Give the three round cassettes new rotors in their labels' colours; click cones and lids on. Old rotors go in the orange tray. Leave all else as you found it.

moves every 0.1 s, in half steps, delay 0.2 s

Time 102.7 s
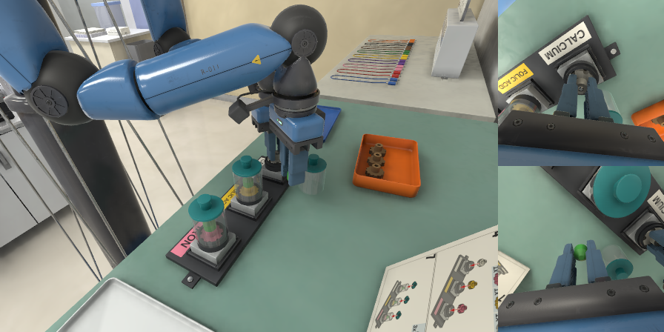C535 R516576343500600500467500594020e437527337 L511587377500600499595500530016e451533430

hold
hold
L499496498
L500476500
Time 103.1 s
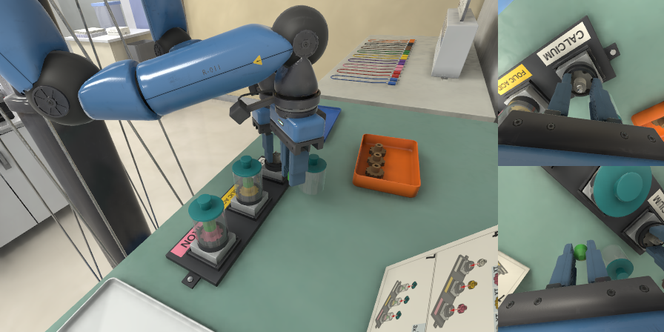C535 R516576343500600500467500594020e437527337 L511588378500600500595500530030e451533430

R500500504 L503454505500500500540
R497498526 L513456531500500500540
R494498550 L525468564501500502540
R490498574 L532482582501500502540
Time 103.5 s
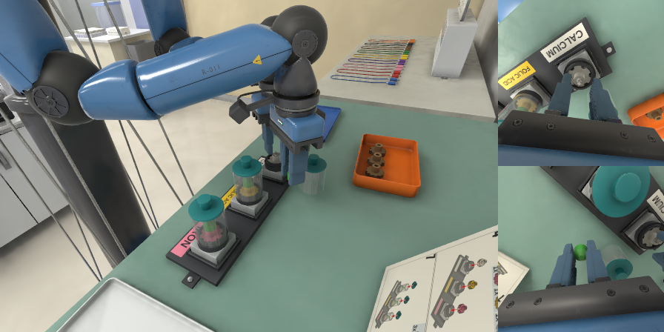C535 R516576345500600500467500595020e437527338 L513580380500600500596500530030e451533430

R489496590 L535492588500500500540
R490496597 L536496589502500499540
R488498593 L536496589502500499536
R489498577 L536496589
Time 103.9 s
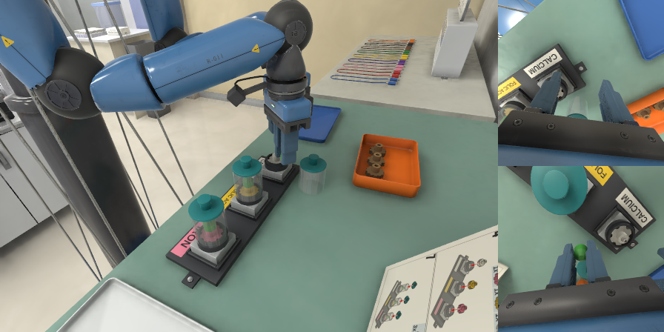C535 R514576364500600500467500595020e437527344 L520577399500600500596501530070e449533432

R494498559 L536496585
R496500533 L531496572
L523498555
L513498531
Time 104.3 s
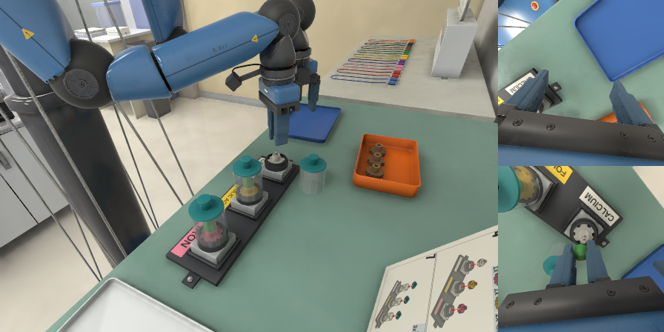C535 R512576378500600500467500595020e438526348 L528576418499600499596501530094e451533433

hold
R499498498 L500500500
hold
hold
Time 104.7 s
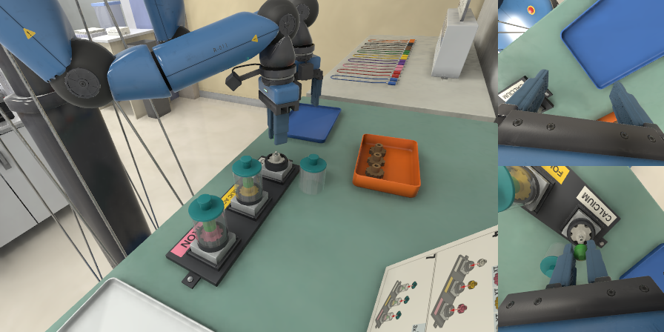C535 R512575377500600500467500595020e438526348 L530576422500600500596500530094e452533433

hold
hold
R498500501
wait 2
R500498500
hold
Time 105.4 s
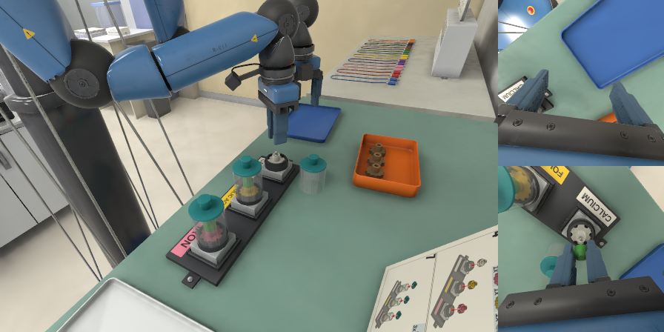C535 R512575378500600500467500594020e438526348 L530576422500600500596500530094e452533433

R500506500
R497520499
R496528500
R496530500
R496526500
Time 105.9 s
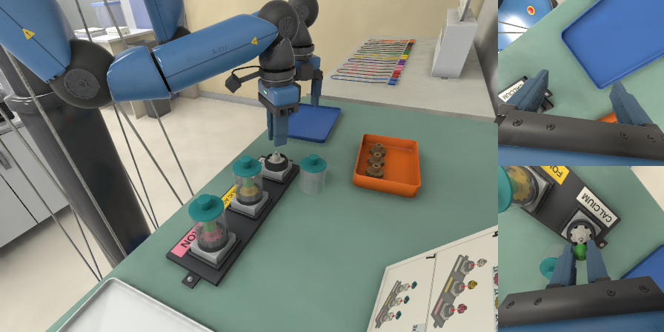C535 R512578377500600500467500594020e437526348 L530576422500600500596500530094e452533433

R497518499
R500512500
R500510500
R500508500
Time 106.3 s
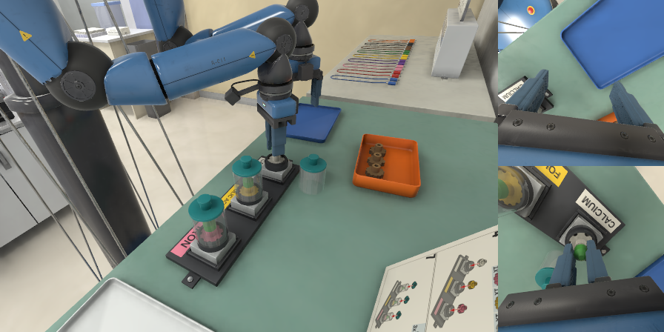C535 R511584377500600500467500594020e437526348 L530576422500600500596500530094e452533433

R500504500
hold
hold
R500510500
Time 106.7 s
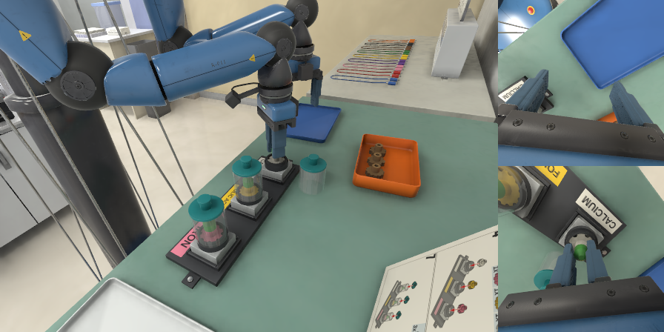C535 R511584377500600500467500594020e437526348 L529576422500600500596500530094e452533433

R500514500
R500518500
R500522500
R500512500
R500502500
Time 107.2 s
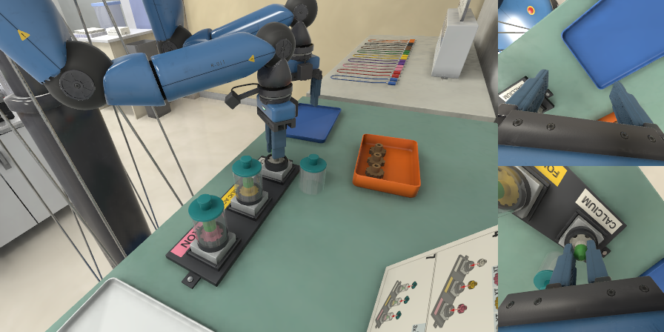C535 R511585377501600500467500594020e437526348 L529576422500600500596500530094e452533433

R500498500
R500494500
hold
hold
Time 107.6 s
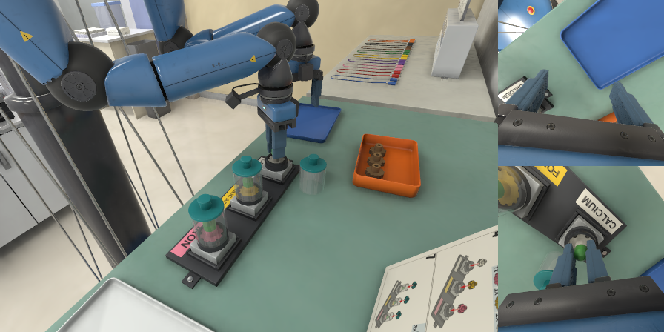C535 R511584378500600500467500594020e437526348 L530577422500600500596500530094e452533433

hold
hold
hold
R500502500
R500506500500500500518
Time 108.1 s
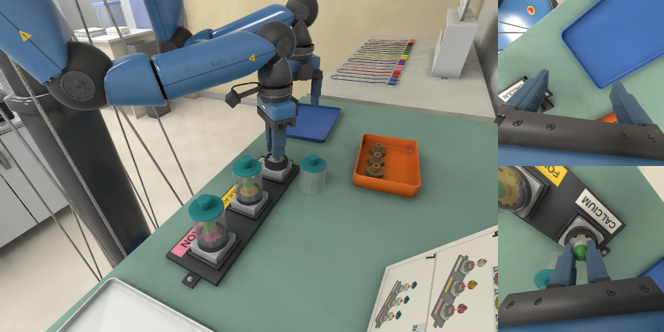C535 R511584377500600500467500594020e437526348 L530576422500600500596500530094e452533433

hold
hold
R500502500
hold
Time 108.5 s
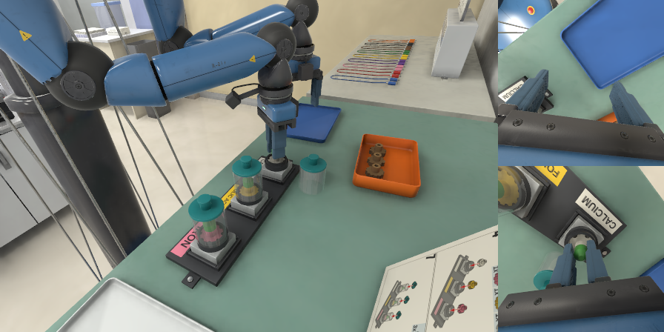C535 R511585377500600500467500594020e437526348 L529576422500600500596500530094e452533433

hold
R500496500
R497480499
R503462496
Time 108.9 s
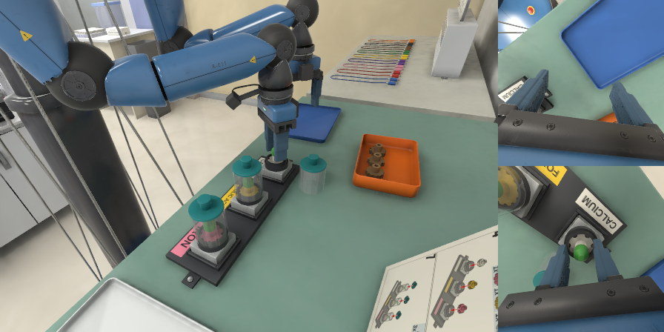C535 R511585377500600500467500594038e437526348 L530576422500600500596500530094e452533433

R524462486503500492500
R549468473505500484500
R566484462507500479500 L500500500
R573496459508500476500
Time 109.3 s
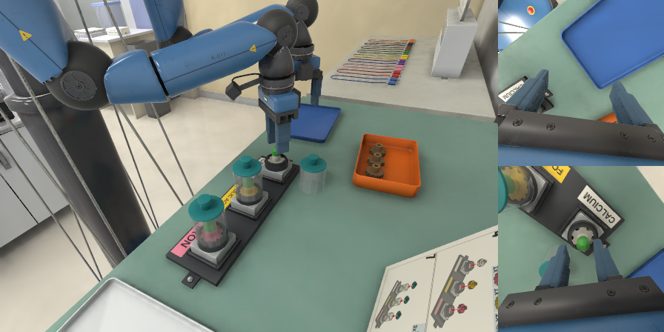C535 R515578375504600502467500594038e438526347 L530576422500600500596500530094e452533433

R561500465507500479500
R543500474505500484500
R522500487502500490500
hold
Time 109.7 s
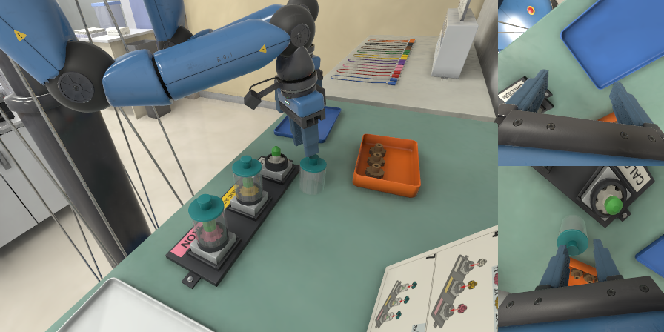C535 R529577367520598508467499594038e440526343 L530576422500600500596500530094e452533433

hold
hold
R500500500
R500508500
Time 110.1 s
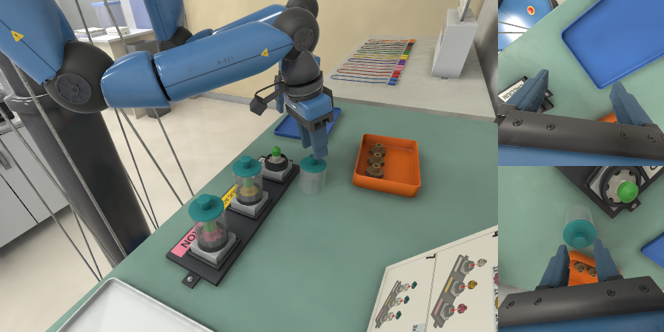C535 R531577366523597508467500594038e440526343 L530576422500600500596500530094e452533433

R502520499
R500528500
R500532500
R500524500
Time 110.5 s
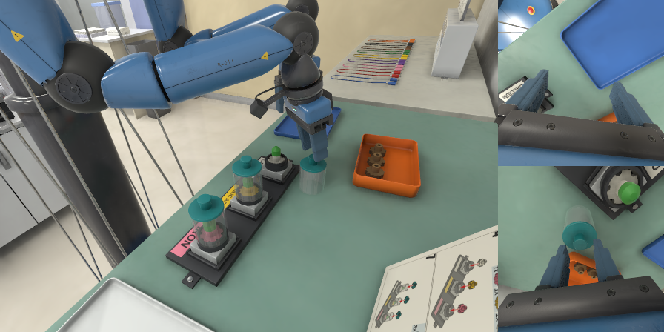C535 R531580366523597508467500594038e440526343 L530576422500600500596500530094e452533433

R500510500
hold
R500500500500500500462
hold
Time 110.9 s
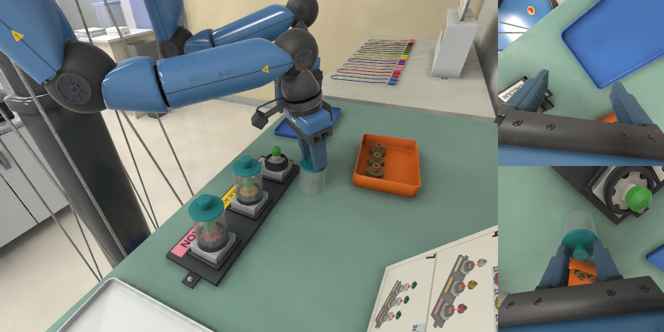C535 R531584366523597508467500594038e440526343 L530576422500600500596500530094e452533433

hold
hold
hold
hold
hold
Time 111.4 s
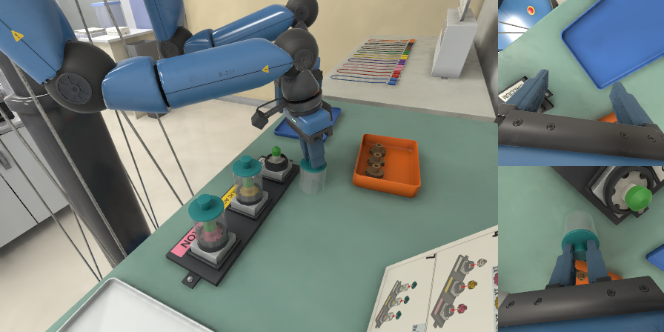C535 R531584366523597508467500594020e440526343 L530576422500600500596500530094e452533433

R500492500
R500480500
R498456501
R495432503
R483412511
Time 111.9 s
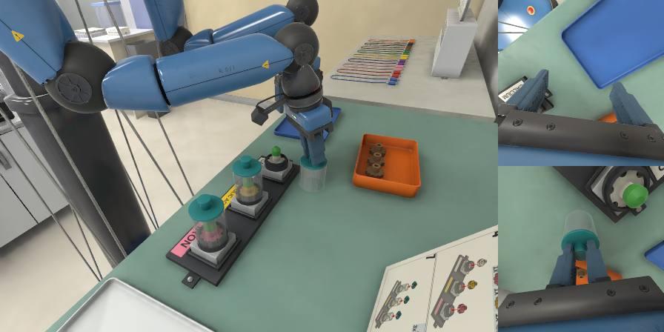C535 R531577366523597508467500594020e440526343 L530576422500600500596500530094e452533433

R468406521
R446428531
R433458540
R433488540
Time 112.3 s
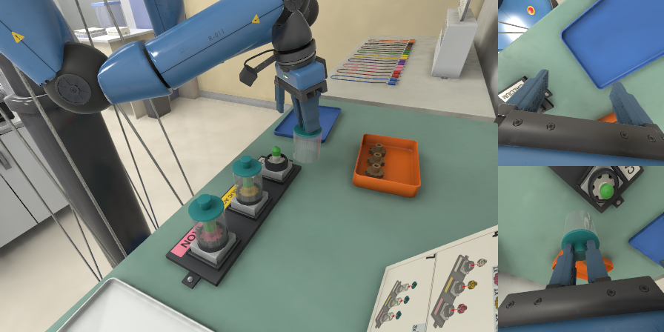C535 R522559372523597508467500594020e437527344 L530576422500600500596500530094e452533433

R441508534
R465510520
hold
hold
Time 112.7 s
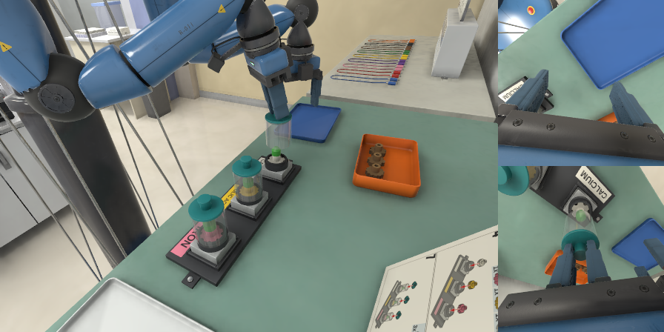C535 R512560378523597508467500594020e428530345 L529576422500600500596500530094e452533433

hold
hold
hold
R498516501
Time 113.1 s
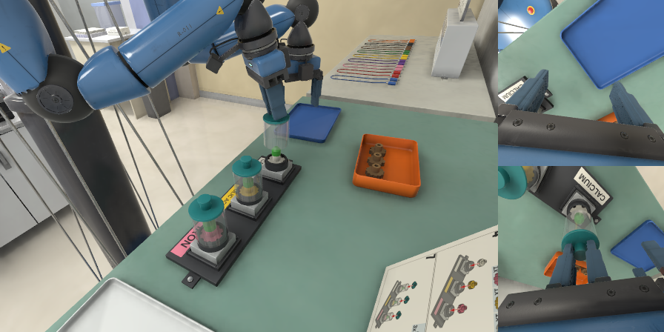C535 R512560378523597508467500594020e429530345 L530576422500600500596500530094e452533433

R498536501
R498544501
R500540500
R500528500
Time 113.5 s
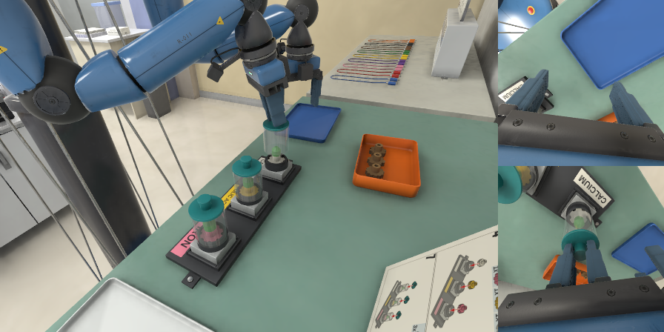C535 R512568378523597508467500594020e427530344 L530576422500600500596500530094e452533433

R500516500
R498512501
R498510501
R500506500
